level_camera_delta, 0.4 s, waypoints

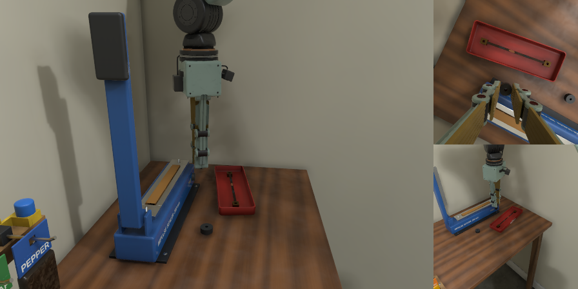R -41 300 788, 0 100 0, 24 0 -97, 25. Camera 400, 0 32 95, 100 -1 0

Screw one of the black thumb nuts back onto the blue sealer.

R488489506500444500494
